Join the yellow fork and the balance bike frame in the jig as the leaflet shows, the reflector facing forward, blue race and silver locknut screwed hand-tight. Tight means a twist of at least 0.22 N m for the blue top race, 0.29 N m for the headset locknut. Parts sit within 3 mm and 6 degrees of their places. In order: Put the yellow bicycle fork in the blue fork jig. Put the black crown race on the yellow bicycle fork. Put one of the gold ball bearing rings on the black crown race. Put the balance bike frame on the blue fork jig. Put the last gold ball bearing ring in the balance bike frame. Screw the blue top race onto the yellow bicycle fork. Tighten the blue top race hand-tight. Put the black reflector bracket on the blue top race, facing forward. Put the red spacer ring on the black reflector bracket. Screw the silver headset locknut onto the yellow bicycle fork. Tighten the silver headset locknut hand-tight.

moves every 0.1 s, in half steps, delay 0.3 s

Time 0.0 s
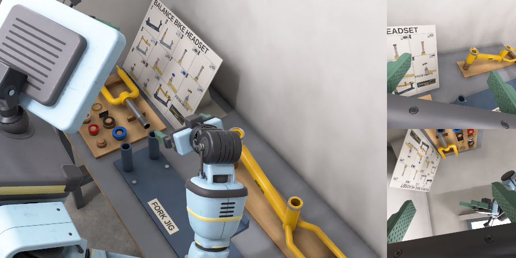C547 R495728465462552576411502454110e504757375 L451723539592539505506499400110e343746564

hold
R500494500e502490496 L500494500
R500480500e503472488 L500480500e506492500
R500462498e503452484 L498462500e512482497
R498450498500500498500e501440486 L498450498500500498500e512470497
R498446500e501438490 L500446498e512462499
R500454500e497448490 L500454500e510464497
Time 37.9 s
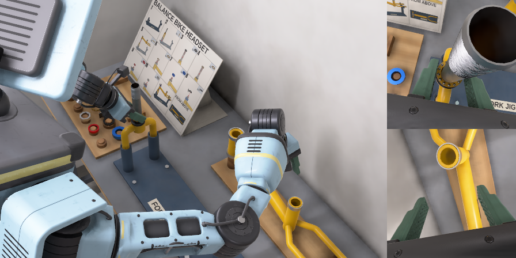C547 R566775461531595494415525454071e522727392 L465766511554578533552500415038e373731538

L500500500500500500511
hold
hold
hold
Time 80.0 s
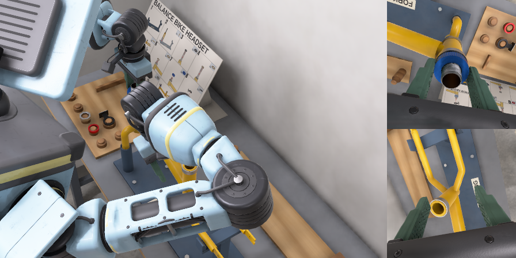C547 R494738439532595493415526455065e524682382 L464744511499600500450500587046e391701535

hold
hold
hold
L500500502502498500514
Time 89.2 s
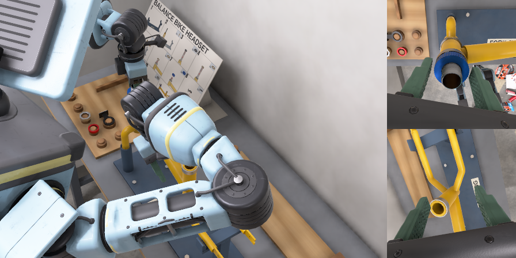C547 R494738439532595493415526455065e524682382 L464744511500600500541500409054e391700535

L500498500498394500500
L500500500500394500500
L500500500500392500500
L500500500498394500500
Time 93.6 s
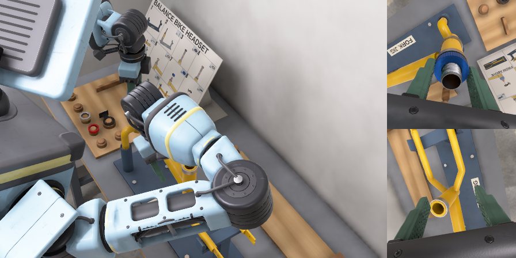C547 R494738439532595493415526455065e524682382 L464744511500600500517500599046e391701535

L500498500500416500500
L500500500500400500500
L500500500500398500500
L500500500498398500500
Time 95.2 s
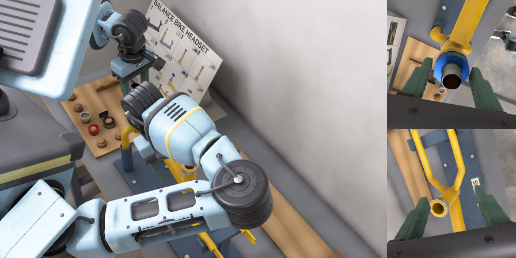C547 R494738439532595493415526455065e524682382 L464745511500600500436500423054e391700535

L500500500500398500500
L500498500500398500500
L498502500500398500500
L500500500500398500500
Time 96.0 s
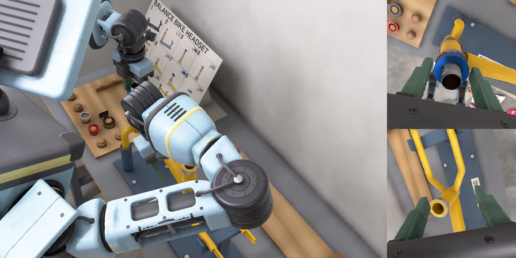C547 R494738439532595493415526455065e524682382 L464744511500600500570500429054e391699535

L500500500500482500460
L500500500500536500490
L500500500500580500490
L500500500500596500490
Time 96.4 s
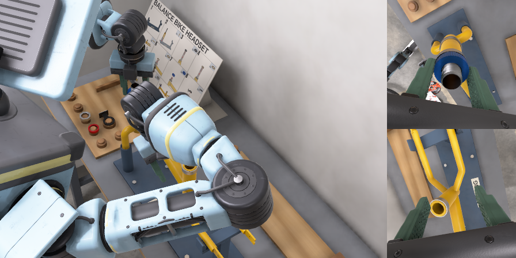C547 R494738439532595493415526455065e524682382 L464744511500600500599500487046e391699535

L500500500502598500500
L500500500502600500500
L500500500502600500500e500496500
L500500500502600500500
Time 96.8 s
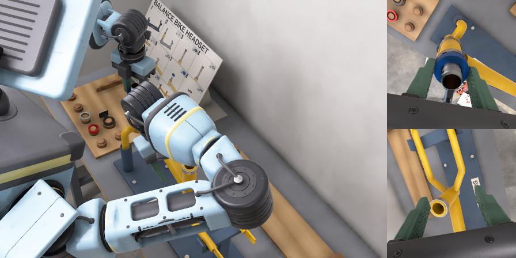C547 R494738439532595493415526455065e524682382 L464744511500600500576500435046e391699535

L500500502502600500500
L500500502502600500500
L500500502502600500500
L500500502502600500500
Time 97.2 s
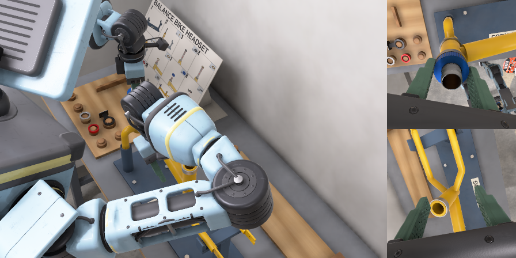C547 R494738439532595493415526455065e524682382 L464744511500600500518500402046e391699535

L500500502504600500500
L500500502504598500500
L500500502502600498500
L500500502502600498500
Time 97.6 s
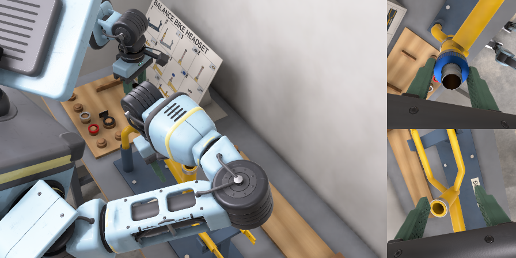C547 R494738439532595493415526455065e524682382 L464745511499600499437499422046e391700535

L500500502502600498500
L500500500502600500500
L500500500502600500500e500494500
L500502500502604500500
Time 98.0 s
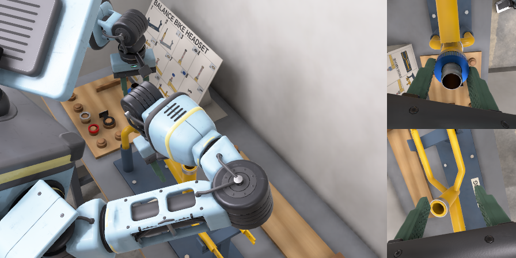C547 R494738439532595493415526455065e524682382 L464745511500600500401500487045e391701535

L500502500500598500500
L498500498500562500500
L498500498500522498500
L498500500
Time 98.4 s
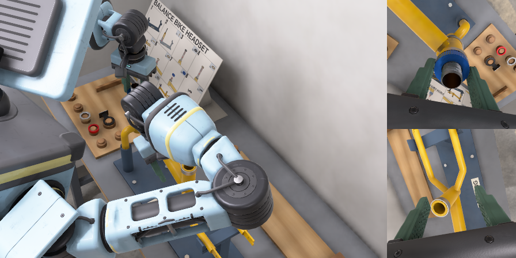C547 R494738439532595493415526455065e524682382 L464745511500600500418499557047e391700535

hold
L498500500500500500515
L498500500500500500512
hold
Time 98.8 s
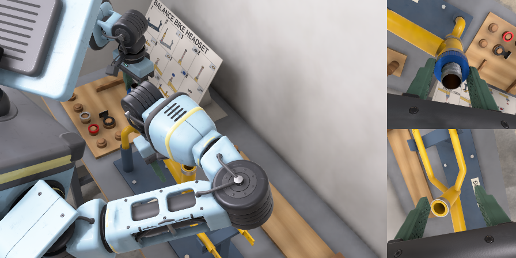C547 R494738439532595493415526455065e524682382 L464745511500600500430500571046e391701535

hold
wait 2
L500500500500500500460
L500500500500500500460
L500500502500500502460
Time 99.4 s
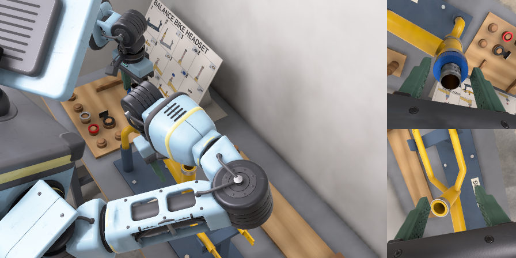C547 R494738439532595493415526455065e524682382 L464745511500600500430500571057e391701535

L500500502500500500490
L500500502500520500490
L500500502500554500490
L498500500500558500500
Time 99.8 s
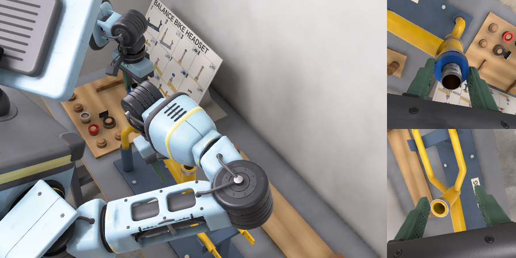C547 R494738439532595493415526455065e524682382 L464745511500600500430500571045e391701535

L496500500502534500490
L498500500502512500490
L498500502500506502490
hold
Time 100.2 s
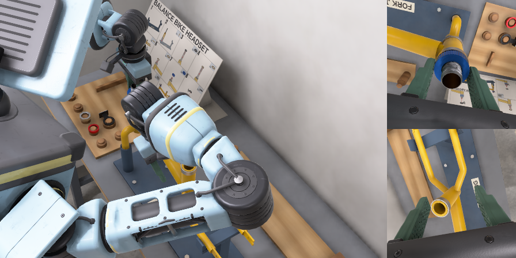C547 R494738439532595493415526455065e524682382 L464745511500600500452500588047e391701535

L498500502500502500500
hold
hold
L498500500500536500500
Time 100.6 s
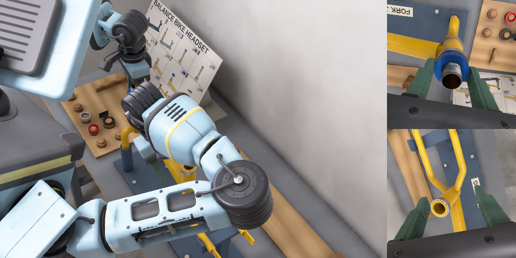C547 R494738439532595493415526455065e524682382 L464745511499600500456500590046e391701535

L498500502502564500500
L498500502502548500500
hold
hold
hold
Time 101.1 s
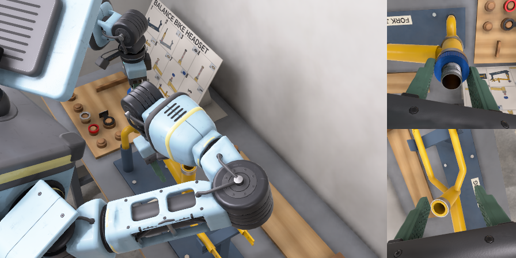C547 R494738439532595493415526455065e524682382 L464745511500600500479500598046e391701535

L498500502500504500514
L498500502500504500512
hold
hold
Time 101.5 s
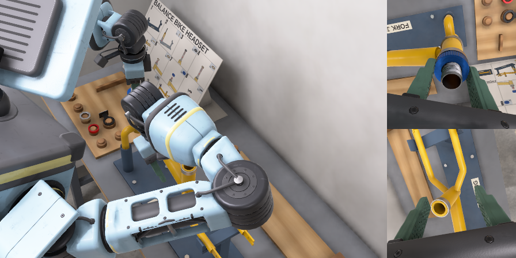C547 R494738439532595493415526455065e524682382 L464745511500600500485500599045e391701535

hold
hold
hold
L500502500500466500500
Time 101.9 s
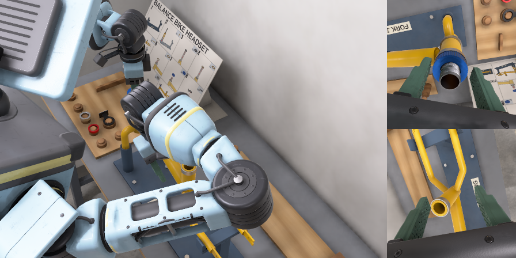C547 R494738439532595493415526455065e524682382 L464745511500600500486500599057e391701535

L500500500498430500500
L500500498498420500500
L500500500500420500500
L500500500500420502500
L500500500498418500500e500492500
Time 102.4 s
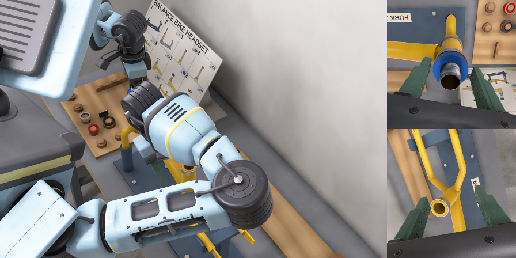C547 R494738439532595493415526455065e524682382 L464745511500600500461500592057e391702535

L500500500498418500500
L500492500500426500500
L500454500500454500500
L496422502500484500497e498450496
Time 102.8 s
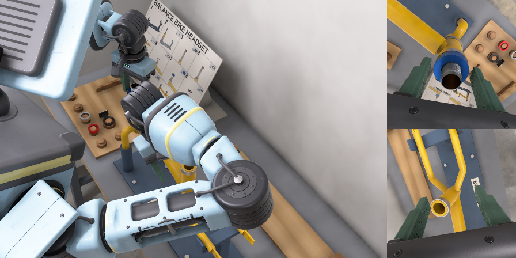C547 R494738439532595493415526455065e524682382 L464745511500600500415500552057e391701535

L483438519498490498497e480458505
L469478542496484496496
L454512562494476494500
L447534572491472493497
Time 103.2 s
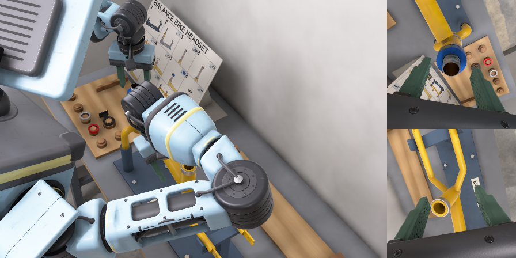C547 R494738439532595493415526455065e524682382 L464736511500600500402500518056e391695534

L447544570491470493500
L449548564492470495500
L456556557490472495500
L464566551490472495500
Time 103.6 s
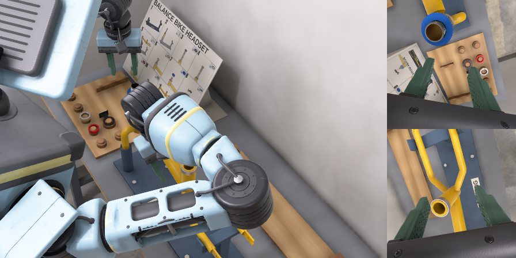C547 R494738439532595493415526455065e524682382 L454736523504600496400504501049e378697540

L469576544490470497500
L475582536490470497497
L480590528490470495500e462538501
L486596521490472495500e468538498
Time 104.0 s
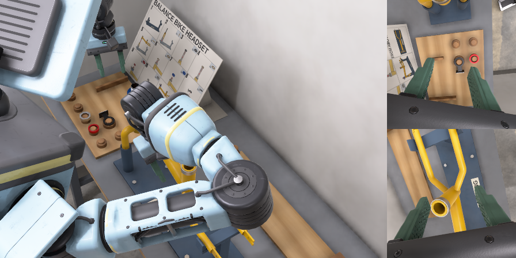C547 R494738439532595494415526455065e524682382 L445749536510599490403508478049e362705544

L485600519488472497500
L487600519488470497500
L487600519488470497500
L487598519488472499500
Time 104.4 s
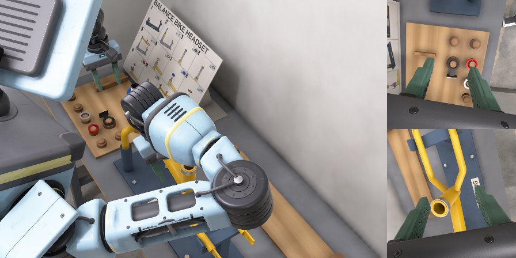C547 R494738439532595493415526455065e524682382 L440769543516598485411507456049e354714544

L485598519486472499500
L487592517488474499500
L493558511494484498500
L498518504
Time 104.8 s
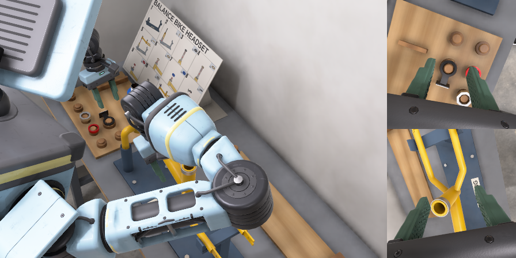C547 R494738439532595494415526455065e524682382 L437788546521596480421504439046e351724542

hold
L500498500500500500500
L500502498
L500518500500502500500
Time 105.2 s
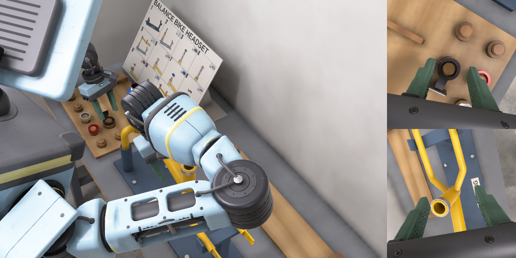C547 R494738439532595493415526455065e524682382 L435804549525594476431500427046e350731541

L500534500500504500500
L500538500
L500530500
L500518500
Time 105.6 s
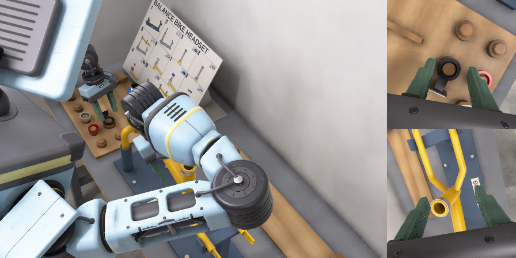C547 R494738439532595493415526455065e524682382 L435805549525594476431500428046e351731540

L500508500
hold
hold
L500500500500500500460
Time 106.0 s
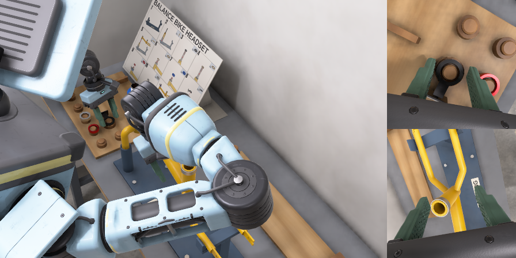C547 R494738439532595493415526455065e524682382 L435812549524594476430500428046e352734539

L500500502500500500460
L500500500500500500460
L500500500500500500490
L500500500500500500490
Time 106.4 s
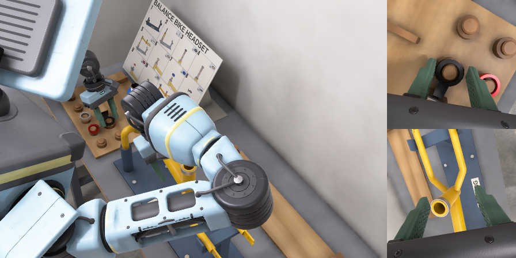C547 R494738439532595493415526455065e524682382 L435812549524594476430500428038e352735539

L500500500500500500490
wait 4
L500476500
L502448498
L506422494500502500500e489460513
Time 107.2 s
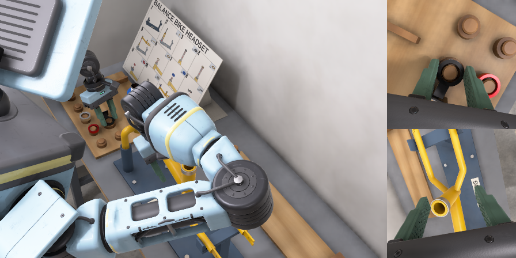C547 R494738439532595493415526455065e524682382 L435812549524594476430500428037e352735539

L509408485500504500500e489456513
L511402483500504500500e493458513
L511402483498504500500e497460510
L511400485498504500500
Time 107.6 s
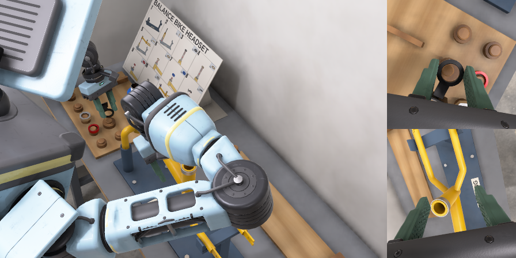C547 R494738439532595493415526455065e524682382 L436802548525594476430500429037e350730541

L511400485
L511402483500504500500
L511400483500504500500
L511400483500504502500
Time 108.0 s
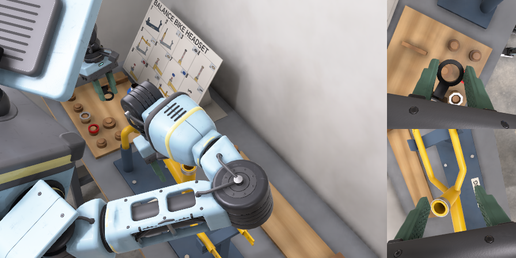C547 R494738439532595494415526455065e524682382 L438780545524594475428500431037e349720543

L511400485500504502500
L513402483498504500500
L515408481e520456501
L520420474500504500500
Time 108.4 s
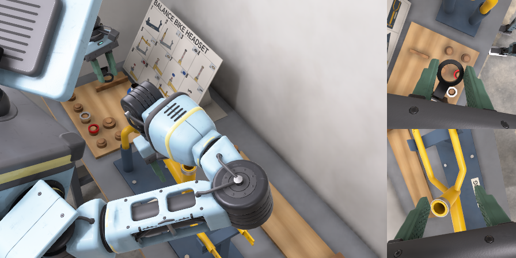C547 R494738439532595493415526455065e524682382 L440758542523594475426500433037e351712544

L525430464
L535448453500504500500
L542462445500504500500
L551478434500504500500
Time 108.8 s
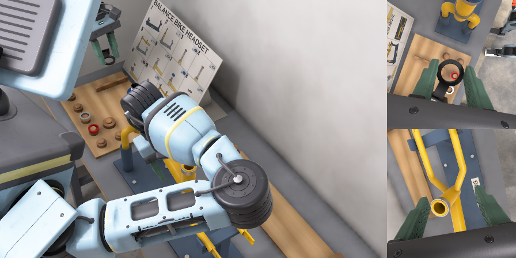C547 R494738439532595493415526455065e524682382 L445735536522594474424500435037e356703545

L557490426
L560498421498504500500
L557502426
L538514451
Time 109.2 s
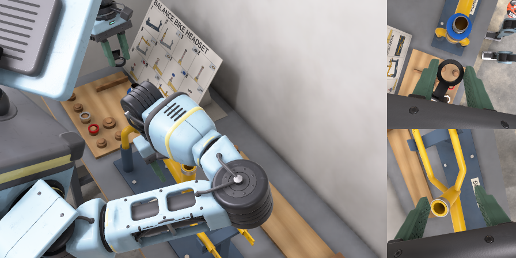C547 R494738439532595493415526455065e524682382 L455728523521594474422500437037e367699543

L516526479e510504497
L504528496500500498500
L498520502
L498512500
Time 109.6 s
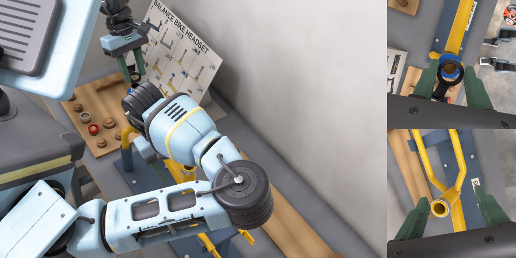C547 R494738438532595493415526455065e524682382 L465730509521594473421499438037e380698540

hold
hold
hold
L500500502500490500500
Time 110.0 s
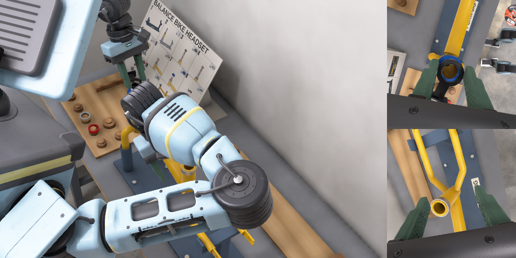C547 R494738439532595493415526455065e524682382 L465734509521594473421500438037e379700540

L502500502500480502500
L502502502500476502500
L502502500500478500500
hold
L498500500500496500500
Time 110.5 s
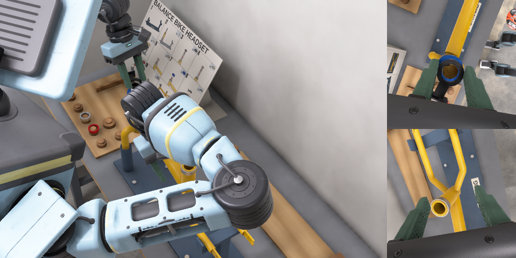C547 R494738439532595493415526455065e524682382 L465734510523594475426500432037e379700540

hold
L500500500
hold
hold
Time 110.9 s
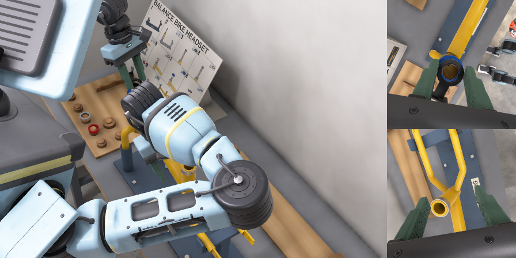C547 R494738439532595493415526455065e524682382 L465734510525594477434500425037e378699541

L500504500
L500510500
L500514500
L500518500
L500520500
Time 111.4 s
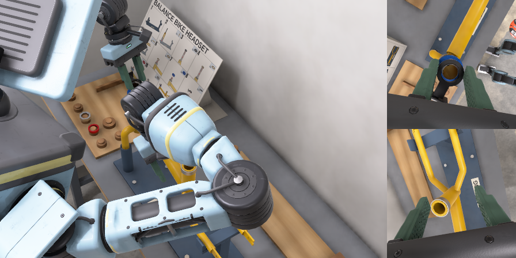C547 R494738439532595493415526455065e524682382 L465735510525594477434500425037e378700541

L500520500
L500518500
L500512500
hold
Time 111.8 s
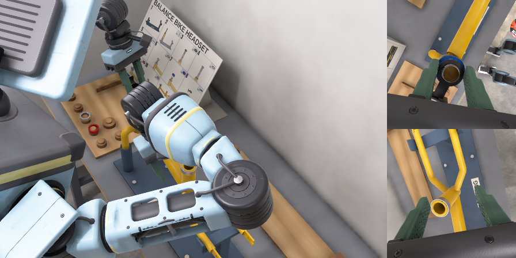C547 R494738439532595493415526455065e524682382 L465739510525594477434500425037e377702541

hold
L500500500500500500515
L500500500500500500512
hold
hold
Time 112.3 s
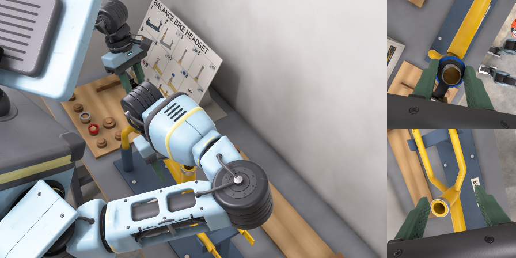C547 R494738439532595493415526455065e524682382 L465741510525594477434500425037e377703541

hold
hold
L500456502
L494422504500496500500
L473446518500486502500
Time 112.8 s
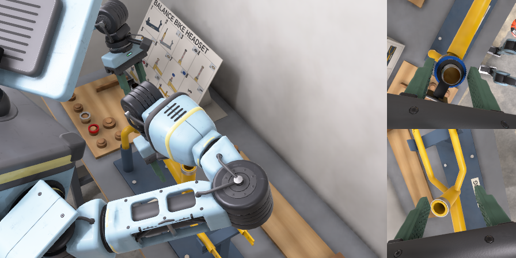C547 R494738439532595493415526455065e524682382 L465741510525594477434500425049e377703541

L450494534500476504497
L437522547500468506500
L434534551500464506500
L435540549502464506500e421510512
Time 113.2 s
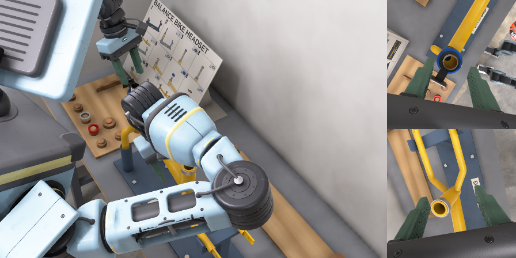C547 R494738438532595494415526455065e524682382 L463731511526594479438499422049e375698541

L437544547502466504500e428508505
L443548542502466504500
L449554538500464504500
L456566533500464502500
